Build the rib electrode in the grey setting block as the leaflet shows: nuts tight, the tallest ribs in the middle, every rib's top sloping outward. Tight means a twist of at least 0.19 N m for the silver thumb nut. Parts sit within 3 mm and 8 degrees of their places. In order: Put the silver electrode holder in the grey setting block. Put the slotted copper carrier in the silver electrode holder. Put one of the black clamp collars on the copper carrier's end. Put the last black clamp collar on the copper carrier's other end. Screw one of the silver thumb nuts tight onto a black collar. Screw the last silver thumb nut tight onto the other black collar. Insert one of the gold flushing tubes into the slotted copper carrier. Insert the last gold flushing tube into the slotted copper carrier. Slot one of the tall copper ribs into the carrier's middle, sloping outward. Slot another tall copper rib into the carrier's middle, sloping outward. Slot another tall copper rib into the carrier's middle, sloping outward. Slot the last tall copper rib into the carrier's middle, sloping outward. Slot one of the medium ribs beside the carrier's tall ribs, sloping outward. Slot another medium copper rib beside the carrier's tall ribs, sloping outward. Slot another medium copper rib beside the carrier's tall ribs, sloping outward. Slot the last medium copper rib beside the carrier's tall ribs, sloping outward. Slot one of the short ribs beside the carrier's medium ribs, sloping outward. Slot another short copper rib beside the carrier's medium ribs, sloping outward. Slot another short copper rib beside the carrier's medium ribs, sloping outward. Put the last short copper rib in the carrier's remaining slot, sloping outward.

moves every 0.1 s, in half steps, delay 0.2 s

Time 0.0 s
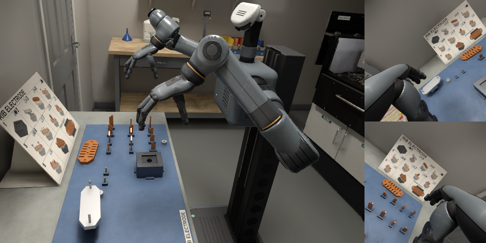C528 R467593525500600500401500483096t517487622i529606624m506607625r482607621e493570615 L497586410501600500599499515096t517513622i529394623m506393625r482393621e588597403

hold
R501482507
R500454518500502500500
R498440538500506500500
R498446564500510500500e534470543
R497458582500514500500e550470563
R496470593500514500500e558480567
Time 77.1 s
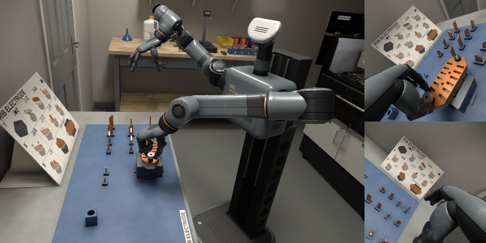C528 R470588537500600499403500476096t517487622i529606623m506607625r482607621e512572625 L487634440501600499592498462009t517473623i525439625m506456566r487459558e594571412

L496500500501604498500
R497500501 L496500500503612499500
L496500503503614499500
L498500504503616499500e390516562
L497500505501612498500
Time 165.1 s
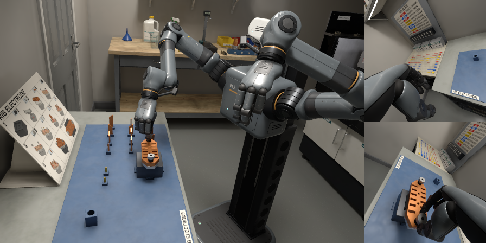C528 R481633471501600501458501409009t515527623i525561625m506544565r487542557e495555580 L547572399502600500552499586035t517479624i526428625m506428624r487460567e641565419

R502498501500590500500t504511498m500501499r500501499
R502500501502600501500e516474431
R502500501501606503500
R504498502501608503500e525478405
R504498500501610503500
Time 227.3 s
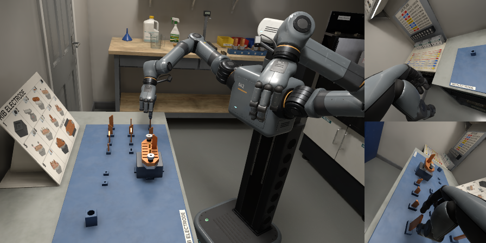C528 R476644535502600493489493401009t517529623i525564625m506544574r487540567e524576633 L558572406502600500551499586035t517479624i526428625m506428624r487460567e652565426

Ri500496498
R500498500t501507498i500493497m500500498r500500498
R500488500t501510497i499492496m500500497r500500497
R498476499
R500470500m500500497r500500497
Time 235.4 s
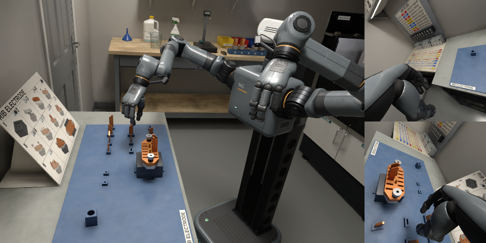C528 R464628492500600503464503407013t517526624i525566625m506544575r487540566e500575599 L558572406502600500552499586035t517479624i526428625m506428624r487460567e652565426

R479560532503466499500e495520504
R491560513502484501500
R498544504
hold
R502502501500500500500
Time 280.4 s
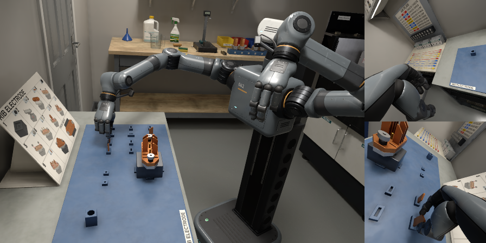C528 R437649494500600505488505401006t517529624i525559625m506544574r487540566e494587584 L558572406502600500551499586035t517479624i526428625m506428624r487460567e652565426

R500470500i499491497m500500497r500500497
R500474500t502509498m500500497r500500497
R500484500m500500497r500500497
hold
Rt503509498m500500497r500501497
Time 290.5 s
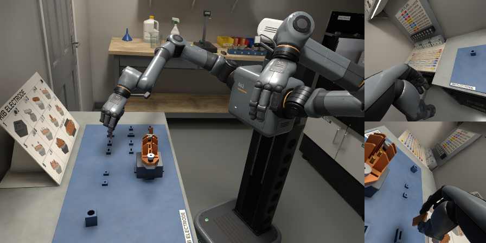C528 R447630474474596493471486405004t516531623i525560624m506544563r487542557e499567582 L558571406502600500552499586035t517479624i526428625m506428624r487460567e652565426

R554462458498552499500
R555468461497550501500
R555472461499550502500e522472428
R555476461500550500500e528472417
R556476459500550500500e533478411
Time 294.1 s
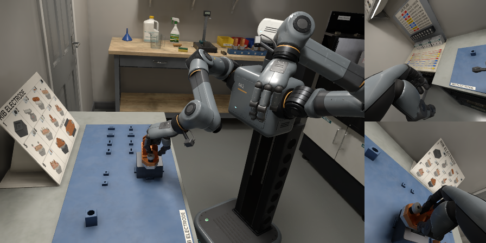C528 R491634445490596525401487511005t517531623i525560624m506545563r486543556e525573521 L558572406502600500551499586035t517479624i526428625m506428624r487460567e652565426

Rt499500500i500499500
Rt500499500i500501500
Rt500498500i500502500
Ri500502500
Rt500499500
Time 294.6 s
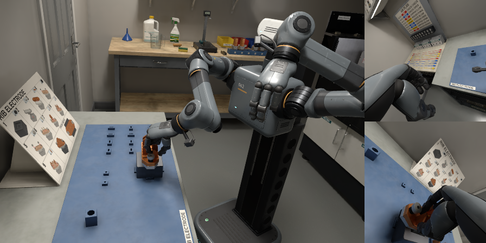C528 R491634445490596525401487511008t517529623i525561624m506545563r486543556e525573521 L558572406502600500551499586035t517479624i526428625m506428624r487460567e652565426

hold
Rt500499500i500502500m500499505r500499504
R500490500i500503500m500500506r500498506
R500472500m500501507r500498507
R499450502t500499500i500502500m500500506r500499506
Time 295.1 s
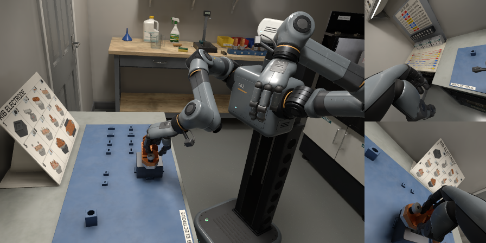C528 R491633445490596525401487510010t517528623i525564624m506544567r487541560e525573521 L558572406502600500551499586035t517479624i526428625m506428624r487460567e652565426

R499428502m500500505r500500504e510466507
R499424515496500500500m500499504r500500503e499452524
R496434541492500498500e474440554
R491462568488498498500e450440587
R485494587481498497500e439450608
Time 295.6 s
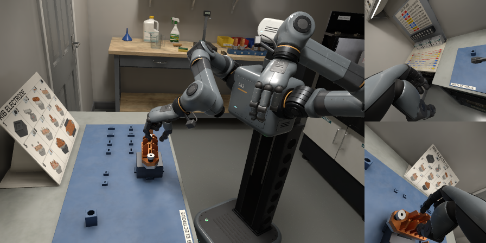C528 R490615451490597521401487511012t517527623i525566624m506544574r487540567e524563528 L559572406502600500551499586035t517479624i526428625m506428624r487460567e652565426

R486524599480498496500e439466619
R487536602480498496500e446480619
R487544597482498495500e454494616
R489550594482498495500e463504609
R491558581484498496500
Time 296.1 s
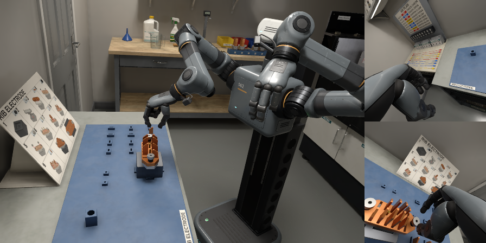C528 R487623476492600502401492510012t517527623i525566624m506544575r487540567e509554559 L558572406502600500552499586035t517479624i526428625m506428624r487460567e652565426

R492568562488500496500
R495578540493500496500
R498580521
R500574509498500499500e488526493
R501562503e492520485
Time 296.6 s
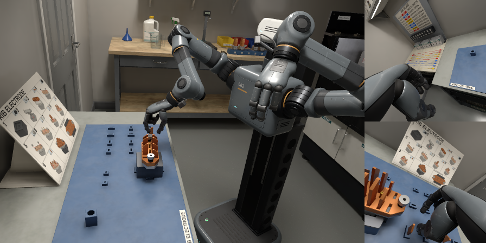C528 R485640488495600494401495510012t517527623i525566624m506544575r487540567e502561574 L558571406502600500552499586035t517479624i526428625m506428624r487460567e652565426

R501542503
hold
R500504500
hold
hold
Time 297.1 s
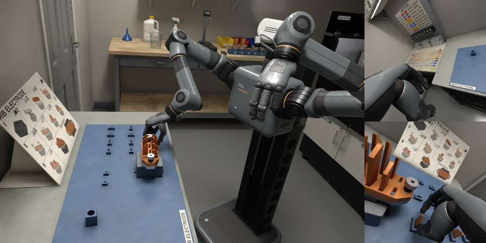C528 R485650488495600493401495510012t517527623i525566624m506544575r487540567e501564572 L558571406502600500551499586035t517479624i526428625m506428624r487460567e652565426

R500512500t500504500i499497500
R499524502
R499520502
Rt500503500i499497500
Rt500498500i499497500
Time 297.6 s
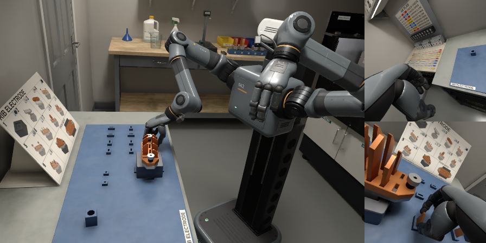C528 R485653488495600493401496510007t517530623i525563624m506544575r487540567e500566571 L558572406502600500551499586035t517479624i526428625m506428624r487460567e652565426

Ri500497500
Rt501501500i500499500
R500498500t501507499i500497499m500500499r500500499
R500486500t501511498i499493498m500500497r500500497
R500474500t501509498
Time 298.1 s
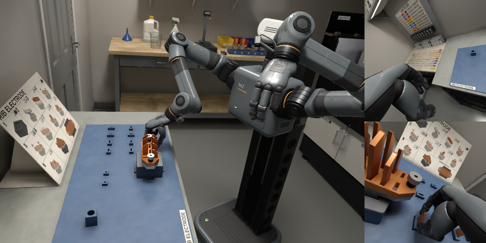C528 R485653488495600493401495510006t517530623i525561625m506544574r487540567e500566571 L558572406502600500552499586035t517479624i526428625m506428624r487460567e652565426

R500472500t501508498i499491497m500500497r500500497
R500476500m500500497r500500497
R500484500m500500497r500500497
Rt502508498m500500497r500500497
hold
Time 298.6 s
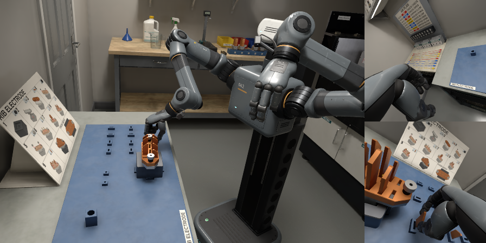C528 R485647488495600493401495510004t516531623i525560624m506544569r487540561e501564573 L558572406502600500552499586035t517479624i526428625m506428624r487460567e652565426

Rm500500497r500501497
R502496501
R501470498e507482504
R501438494m500500497r500501498e513470509
R500420487e517466507
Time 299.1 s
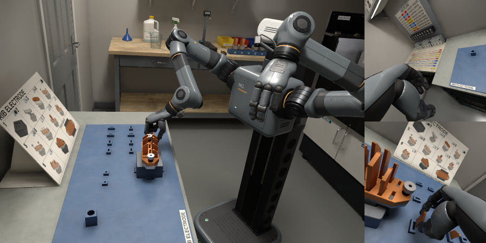C528 R485645488495600493401496510004t516531623i525560624m506544566r487541558e501562573 L558572406502600500552499586035t517479624i526428625m506428624r487460567e652565426

R502418479500502500500e518470496
R504420463499504502500e518472478
R507426449499504502500
R506442438499506502500
R507466436500506500500
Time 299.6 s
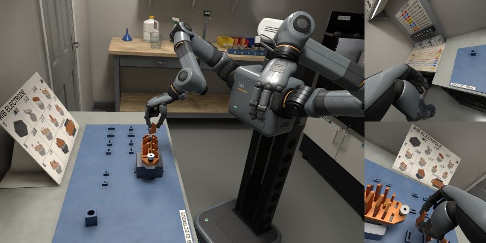C528 R486623480494600492401495512004t516531623i525560624m506544563r487542556e506554570 L558571406502600500551499586035t517479624i526428625m506428624r487460567e652565426

R506506451500504500500
R502540474497502501500
R499550493497502501500
R499542502e497512489
R502524501e501502494
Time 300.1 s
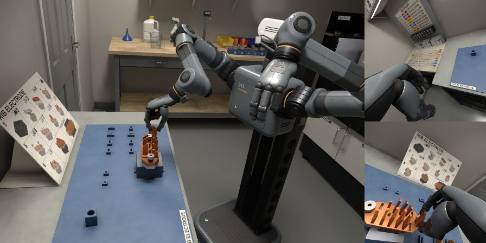C528 R487626470493599492401495516004t516531623i525560624m506544563r487542556e507557559 L558572406502600500551499586035t517479624i526428625m506428624r487460567e652565426

hold
hold
hold
hold
R499500497t503509498m500501500r500501500
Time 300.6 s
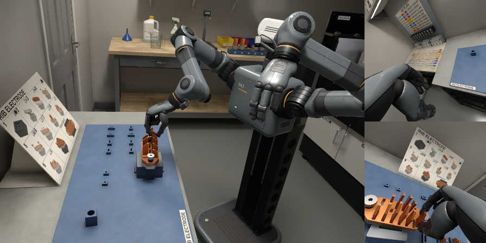C528 R487629470493599492401495516004t516531623i525560624m506544563r487542556e507558558 L558572406502600500552499586035t517479624i526428625m506428624r487460567e652565426

R501504494
R502506492500502500500
R501508494
R501510498
R500510500
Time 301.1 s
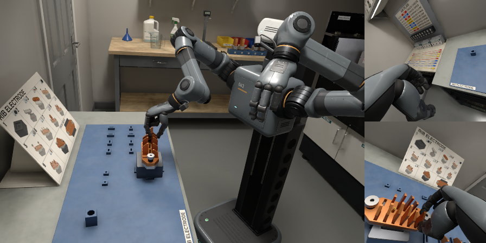C528 R487630468493599492402495517005t516531623i525560624m506545563r486543556e507558556 L558572406502600500551499586035t517479624i526428625m506428624r487460567e652565426

R499510502
R500510500
R500510500
R500508500
R500506500
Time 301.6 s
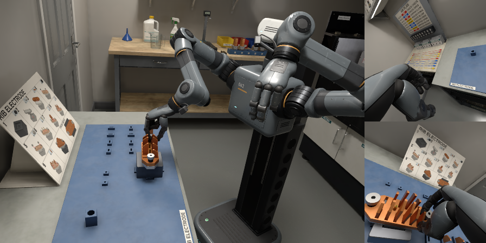C528 R487633468493599492402495517005t516531623i525560624m506545563r486543556e506560555 L558572406502600500551499586035t517479624i526428625m506428624r487460567e652565426

hold
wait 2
Rt501504499i499496499
Rt501500500i500499500
Rt500499500i500501500
Rt500498500i500502500
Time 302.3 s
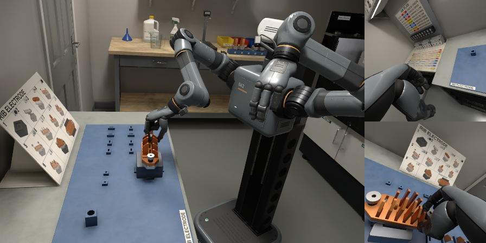C528 R487634468493599492402495517005t516531623i525560625m506545563r486543556e506560555 L558572406502600500552499586035t517479624i526428625m506428624r487460567e652565426

Rt500498500i500502500
Rt500497500i500503500
Ri500503500
hold
hold
hold
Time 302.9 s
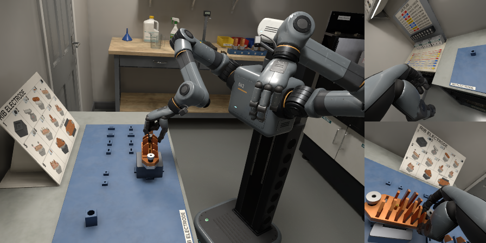C528 R487634468493599492402495517012t516527624i525564625m506545563r486543556e506560555 L558572406502600500551499586035t517479624i526428625m506428624r487460567e652565426

R499488502
R499468502
R498460517499500497500
R495466545498498495500m500499503r500499502
R488488573496496491500i500501500m500499507r500499505e489486585
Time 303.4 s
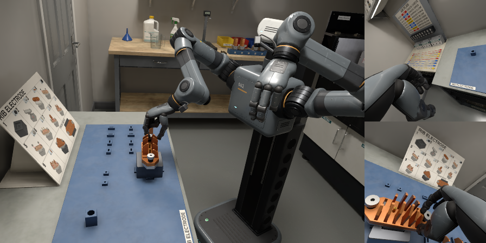C528 R487629469494599492402495517012t516526624i525565625m506545563r486543556e507558558 L558572406502600500551499586035t517479624i526428625m506428624r487460567e652565426

R485518592496496491500t501500500m500498507r500499505
R483538600497496489500m500500506r500499505
R484546603496496486500m500500505r500499505
R485552592497496489500m500501504r500499504
R489560576498496492500r500499503e501524575
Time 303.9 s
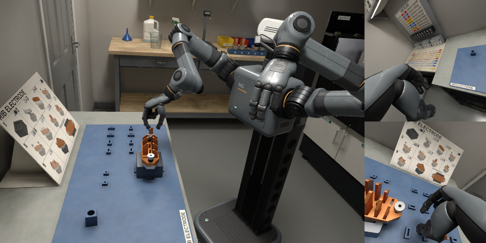C528 R484633493503599488401505513012t517526624i525566625m506543572r487541563e503559584 L558572406502600500552499586035t517479624i526428625m506428624r487460567e652565426

R493564551498498495500
R497562523
R497546505501500498500
R500522500
R500504500
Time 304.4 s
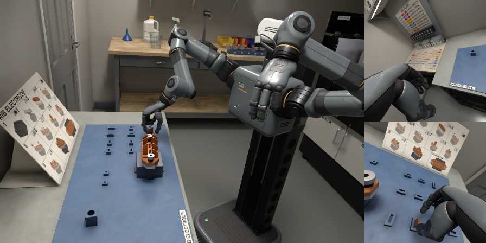C528 R482649504508599486401510511012t517526624i525566625m506544575r487540566e502566594 L558572406502600500552499586035t517479624i526428625m506428624r487460567e652565426

hold
hold
R500514500t500505500i500496500
R500526500
R500520500t500505500i500496500
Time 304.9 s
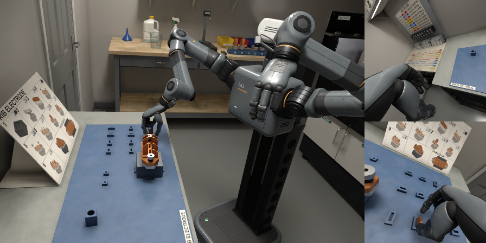C528 R482651505508599486401510511009t517529624i525564625m506544575r487540566e501567594 L558572406502600500551499586035t517479624i526428625m506428624r487460567e652565426

Rt500504500i500495500
Rt500499500
R500498500t500502499i500498499
R500488500t501507498i500495498m500500498r500500499
R500474500t501512497i499493497m500500497r500500497
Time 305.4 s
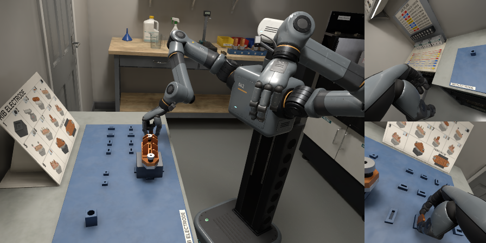C528 R482653505508599486401510511007t516529624i525560625m506544575r487540566e501568593 L558571406502600500551499586035t517479624i526428625m506428624r487460567e652565426

R500470500t501510497
R500474500i499492497m500500497r500500497e508484502
R500486500t502508498i499491497m500500497r500500497
Rm500500497
Rm500500497r500500497
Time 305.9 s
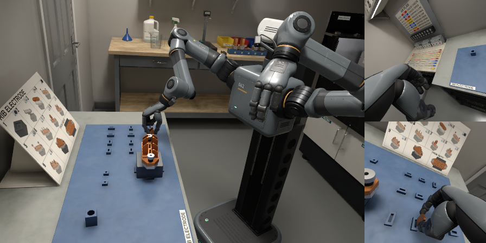C528 R482647504508599486401510511004t516532623i525561625m506544570r487540562e502565595 L558571406502600500551499586035t517479624i526428625m506428624r487460567e652565426

hold
R500494500t503509498m500500497r500501497
R499464493
R499434481500502500500m500500497r500501498
R496422460500504500500
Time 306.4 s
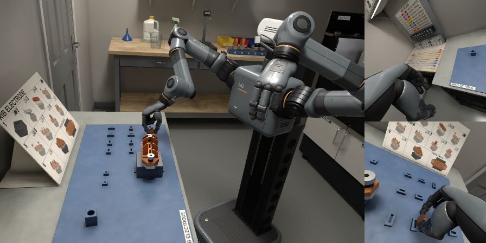C528 R482644504508599486401510511004t516532623i525561625m506544566r487541558e503564595 L558572406502600500552499586035t517479624i526428625m506428624r487460567e652565426

R494426438500506500500
R490434420501506498500m500501499r500501499e503470425
R491444409501506498500e506474412
R491448405500508500500
R490458407500508500500
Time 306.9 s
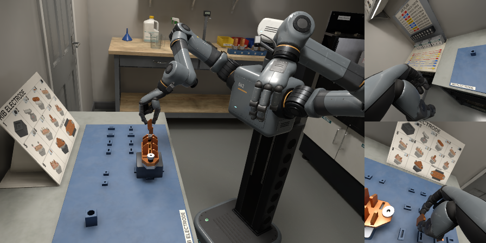C528 R480625487508599486402511516004t516532623i525561625m506545564r487542557e504557580 L558572406502600500551499586035t517479624i526428625m506428624r487460567e652565426

R492490421500506500500
R493526444500506500500
R495544470
R498544490
R500526500497500501500e499504497
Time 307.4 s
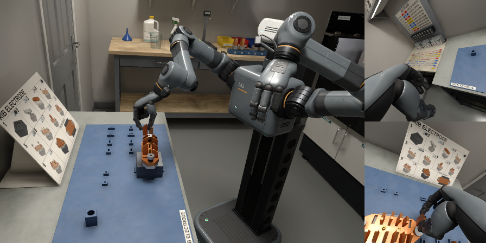C528 R478627468508599486403511522005t516532623i525561625m506545564r486542556e505560561 L558572406502600500551499586035t517479624i526428625m506428624r487460567e652565426

R501508503
hold
hold
hold
R499502497
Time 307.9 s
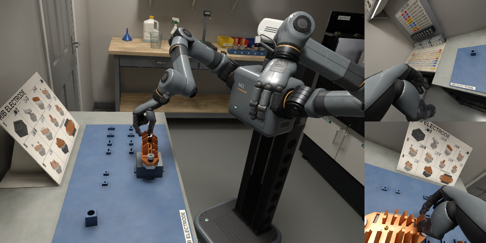C528 R478629468508599485403511522005t516532623i525561625m506545564r486542556e505560560 L558572406502600500552499586035t517479624i526428625m506428624r487460567e652565426

R501504494
R501506494501500503500
R503508495
R501510498499500502500
R500510500498500504500
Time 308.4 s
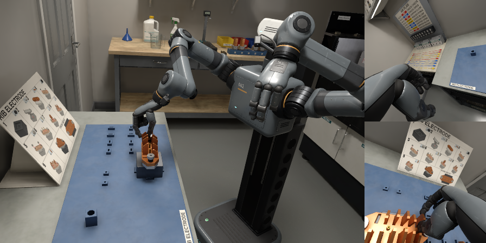C528 R479630467507599486403510522005t516532623i525561625m506545564r486542556e505561559 L558572406502600500552499586035t517479624i526428625m506428624r487460567e652565426

R502508501
R504510502500500504500
hold
hold
hold
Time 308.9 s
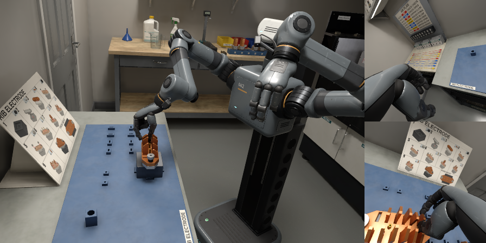C528 R479633467504599485403507522005t516532623i525561625m506545564r486542556e505561558 L558572406502600500551499586035t517479624i526428625m506428624r487460567e652565426

R498500499t502506498i499494498
Rt501502499i500498499
R496500498t500499500i500501500
R496498500t500499500i500501500
Rt500499500i500502500
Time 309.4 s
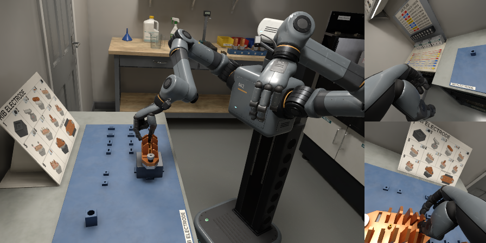C528 R478633467504599485403507522006t516531623i525561624m506545564r486542556e505562558 L558572406502600500551499586035t517479624i526428625m506428624r487460567e652565426

R497494501t500498500i500503500
R500478500
R500458500t501498500i500502500
R500438500
R499424502i500501500m500499503r500499503e513472509
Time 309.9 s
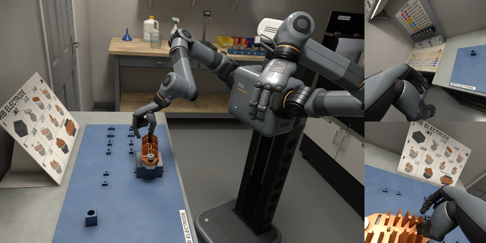C528 R478628467504599485403507522011t516528623i525564625m506545564r486542556e505560559 L558572406502600500551499586035t517479624i526428625m506428624r487460567e652565426

R494416511500498500500m500500506r500499505e516466517
R491416520502496501500i500501500m500500506r500499505
R483422536504492502500m500500506r500499506
R476430550504490500500m500499505r500499505
R472436562504488500500m500499504r500499504
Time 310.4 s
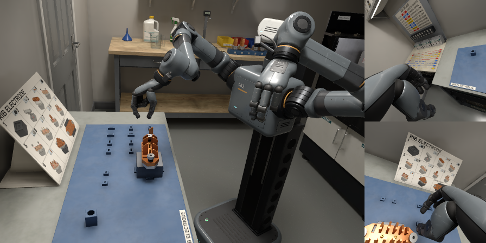C528 R475605473503599487402506518012t517527623i525566625m506544571r487541563e508553565 L558572406502600500551499586035t517479624i526428625m506428624r487460567e652565426

R470440566504486500500m500500503
R467444571504484502500r500500501e505490568
R465448574505484503500m500500501e508492570
R463448578505484503500e509498568
R462452580506484501500e508504565
